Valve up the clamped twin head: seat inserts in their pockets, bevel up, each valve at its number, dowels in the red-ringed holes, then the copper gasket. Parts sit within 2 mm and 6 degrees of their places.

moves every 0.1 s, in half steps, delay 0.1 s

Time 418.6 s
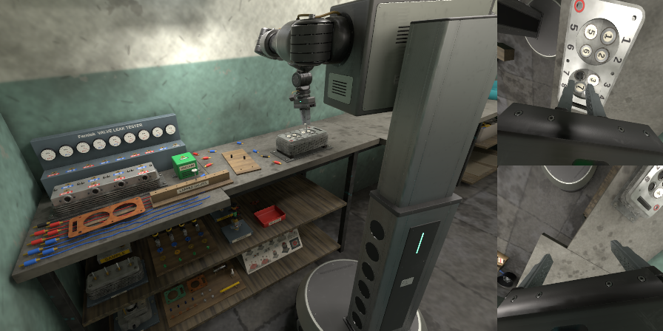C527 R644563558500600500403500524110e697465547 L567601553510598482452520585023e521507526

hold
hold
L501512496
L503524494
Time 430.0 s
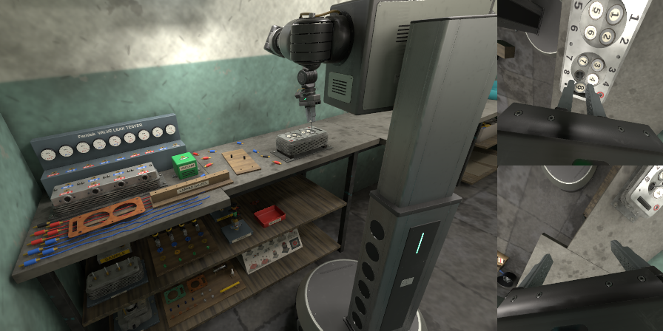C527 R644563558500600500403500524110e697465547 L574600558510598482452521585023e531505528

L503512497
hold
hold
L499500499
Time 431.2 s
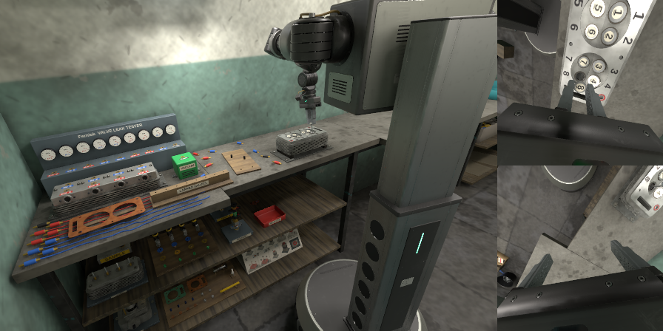C527 R644563558500600500403500524110e697465547 L574602557510598482452521585023e531507528

L504540490
L505544491
L504536493
L501522496500500497510
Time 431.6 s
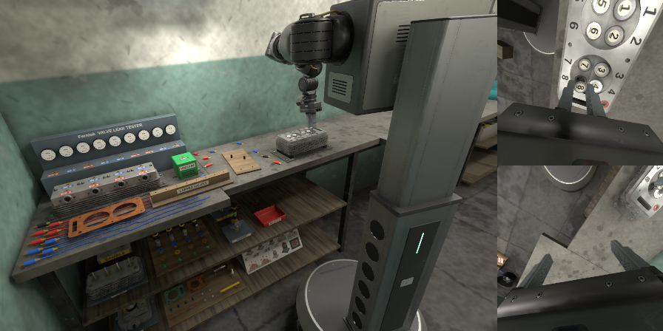C527 R644563558500600500403500524110e697465547 L575609556510598482452521585023e532512528

L500510497500502497505
hold
hold
hold
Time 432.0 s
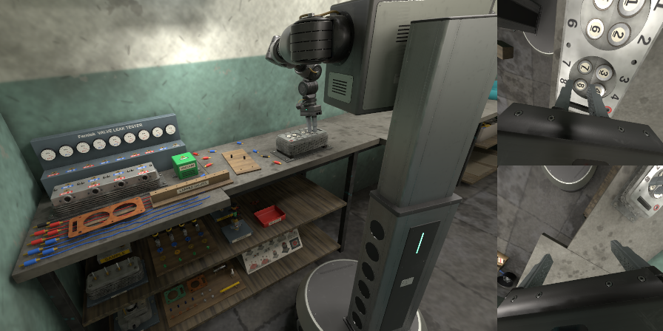C527 R644563558500600500403500524110e697465547 L576612555511598482453521586028e532514527

L499492501
L496484502500498500491
L486480500
L472482495
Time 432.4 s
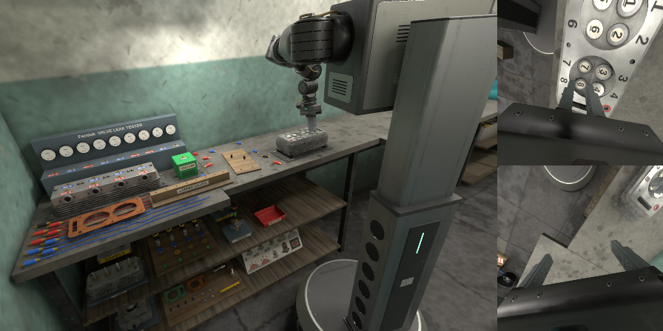C527 R644563558500600500403500524110e697465547 L575610556511598482452521585019e531513527

L443484488501500501500
L415486480e418474485
L392492472506500503500
L384498468509502505500
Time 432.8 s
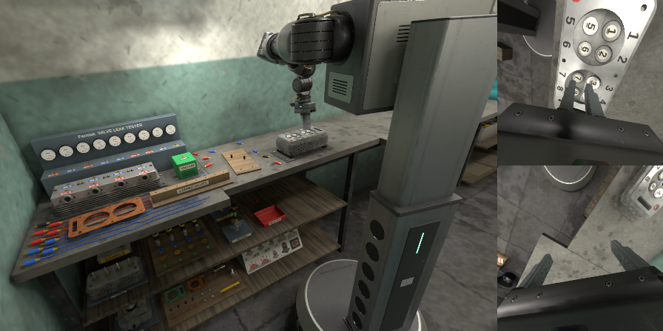C527 R644563558500600500403500524110e697465547 L565607553510598483452520585019e520510526

L380500467510500507500
L383502467509500505500
L383502467507500504500e402484455
L383504467506500503500e408484449
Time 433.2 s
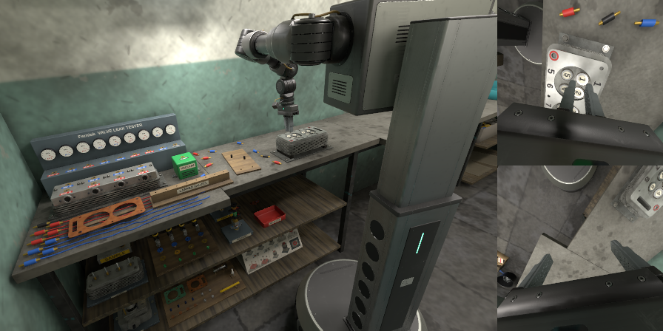C527 R644563558500600500403500524110e697465547 L542607547507599489451513586019e499507518

L383502467507500504500e412484445
L383504467507500504500
L380502467507500504500
L382508465507500504500
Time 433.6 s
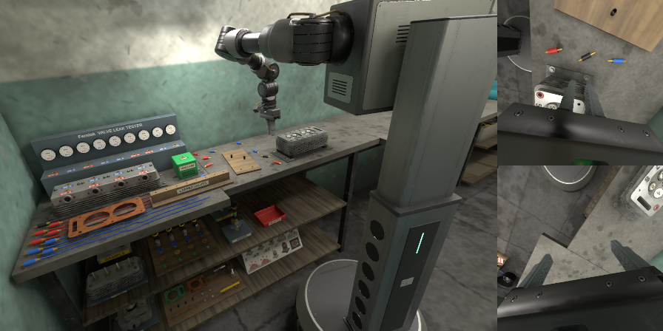C527 R644563558500600500403500524110e697465547 L519608540504600494451507587019e482504507

L386518467509500505500
L393532471509500505500e440526432
L409554474e459540450
L433566481e476544467
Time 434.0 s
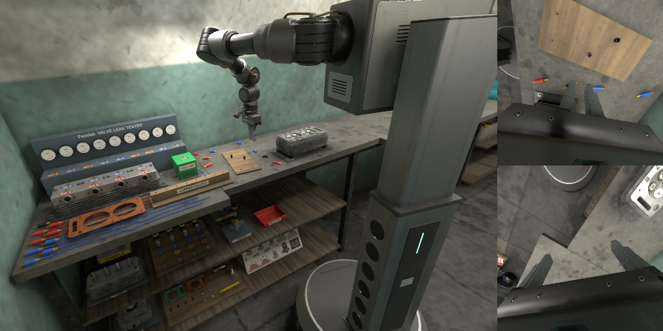C527 R644563558500600500403500524110e697465547 L496611533501600499451501587019e468506492

L463560490
L484542496
L499522499
hold
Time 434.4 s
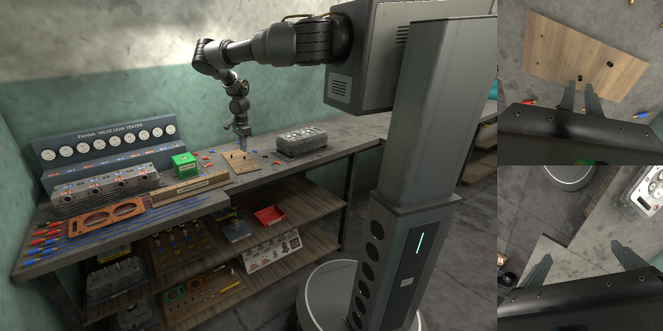C527 R644563558500600500403500524110e697465547 L487623530501600500451501587019e465513488

hold
hold
hold
L500510503
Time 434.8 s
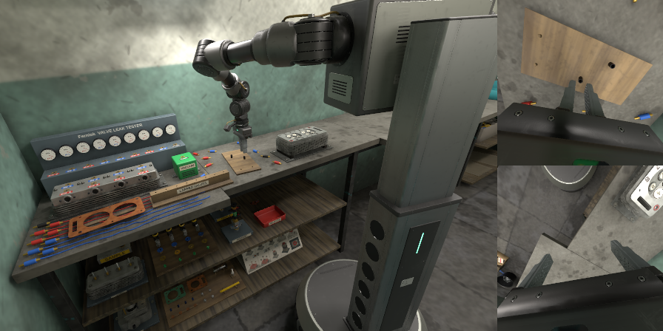C527 R644563558500600500403500524110e697465547 L487624530501600500451500587019e465514488

L500520503e503520500
L501530501e504534498
L500532500e504534498
L500526500
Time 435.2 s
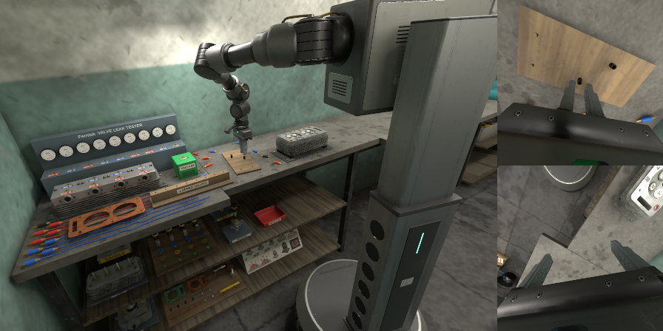C527 R644563558500600500403500524110e697465547 L487627530501600500451500587019e466518489

L500518500501500501500
hold
hold
hold
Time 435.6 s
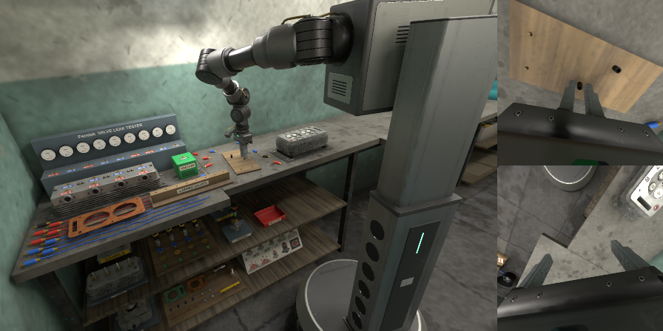C527 R644563558500600500403500524110e697465547 L487631530500600500451500587019e466521489

L500500500500500500482
hold
L500500500
hold
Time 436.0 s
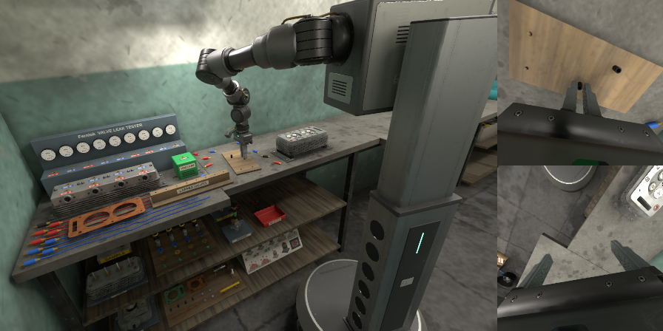C527 R644563558500600500403500524110e697465547 L487631530500600500451500587009e466521489

hold
hold
L500494500
L500484500
L503476500
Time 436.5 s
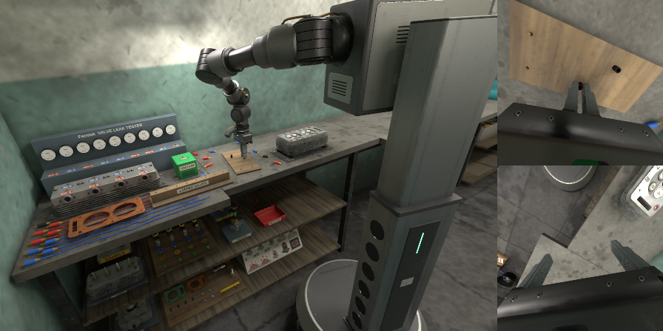C527 R644563558500600500403500524110e697465547 L487630530500600500451500587009e466521489

L507474498
L524472498
L549464497
L578458496504500504500
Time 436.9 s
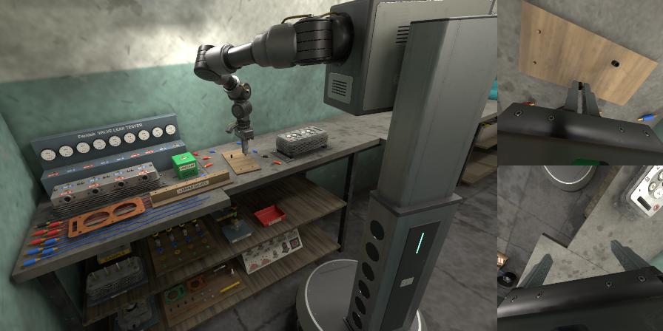C527 R644563558500600500403500524110e697465547 L490625530500600500451500587009e465518488

L596454497512500508500
L606454495517500511500e531484540
L610456494517500508500e544480552
L612458492516500507500
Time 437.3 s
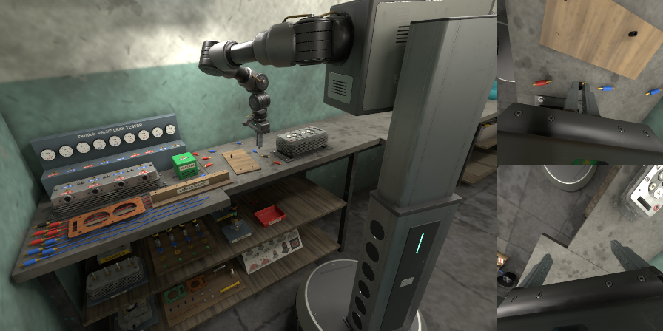C527 R644563558500600500403500524110e697465547 L509616530494599509451489587009e469515493

L612460495513500507500
L612462495514500508500
L607464497516500509500e617470588
L596472497514500508500e626458583
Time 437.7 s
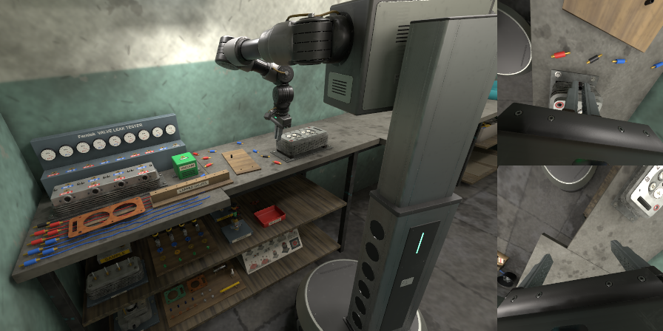C527 R644563558500600500403500524110e697465547 L531608529489598519452478585009e483512507

L575486499
L548502501
L520510502
L501512501
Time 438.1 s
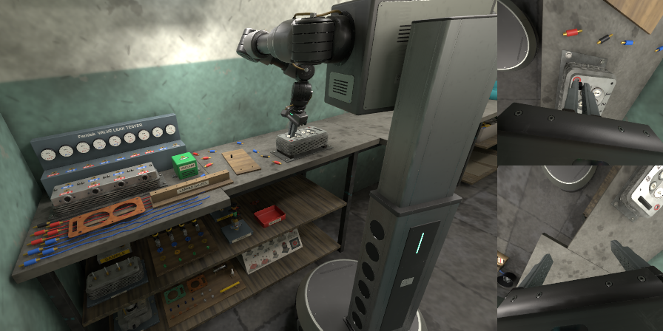C527 R644563558500600500403500524110e697465547 L545606529486596524453473584009e503507520

hold
hold
hold
hold
